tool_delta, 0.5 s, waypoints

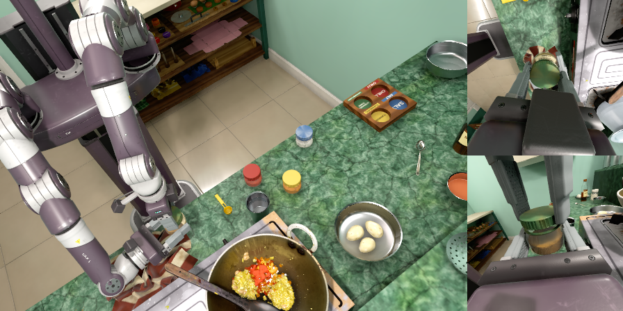R -298 860 433, 72 1 69, 69 0 -72, 64. L -304 816 427, 1 100 -1, 24 -1 -97, 57. Base. Camera 1050, -13 80 59, 99 16 0

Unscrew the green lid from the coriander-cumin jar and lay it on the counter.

R500501501499500499491 L499498497501499386490 B500500500
